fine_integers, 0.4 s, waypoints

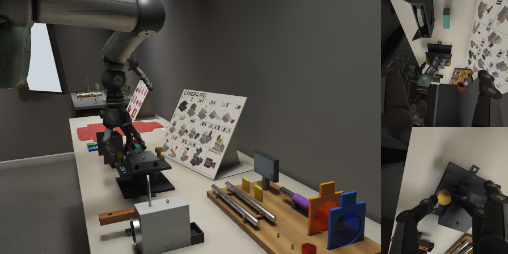R 354 118 99, -1 -2 -100, 87 49 -2, 22, tips 0 -21 144, 23 79 145, 0 19 146, -23 87 141. L 452 354 279, -1 -48 -88, 100 0 -1, 126, tips 0 76 145, 23 -74 147, 0 -74 147, -23 -74 147. Base. Camera 207 -990 406, 33 92 -21, 94 -35 -5
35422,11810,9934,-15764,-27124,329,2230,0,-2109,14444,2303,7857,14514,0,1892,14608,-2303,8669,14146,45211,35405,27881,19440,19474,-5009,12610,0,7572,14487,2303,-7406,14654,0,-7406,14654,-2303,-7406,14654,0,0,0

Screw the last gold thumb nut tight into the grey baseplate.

35475,11705,10053,-15287,-27404,372,821,0,-1809,14344,2303,7935,14469,0,1391,14507,-2303,8690,14133,45230,35405,27869,19444,19484,-5001,12610,0,7572,14487,2303,-7406,14654,0,-7406,14654,-2303,-7407,14654,-1,-9,-3
